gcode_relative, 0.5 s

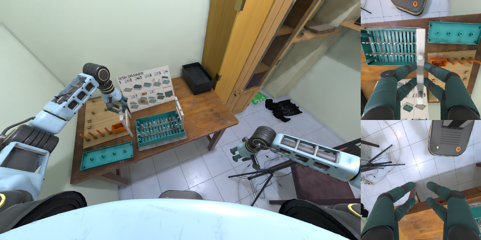R 334 -299 209, 0 0 -100, -9 100 0, 22, tips 19 -19 131, 19 19 131, -19 19 131, -19 -19 131. L 536 340 331, 1 -1 -100, -32 95 -1, 6, tips 18 11 130, 19 -12 131, -19 -12 130, -19 11 130. Base. Camera 126 2 835, 57 2 -82, 3 -100 0

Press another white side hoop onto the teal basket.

T1 G91 G1 X0.0 Y0.0 Z0.0 A0.0 B0.0 C0.0 S21.9
T2 G91 G1 X3.9 Y-12.8 Z-42.9 A-0.3 B-0.4 C-0.5 S0.0
